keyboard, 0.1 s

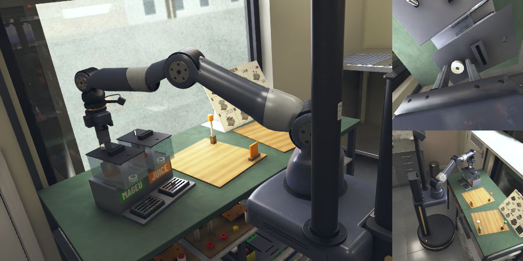R -365 398 984, -1 100 -1, 62 0 -78, 40. Base. Camera 620, -5 37 93, 99 13 0

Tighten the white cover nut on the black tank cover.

> w1 q8
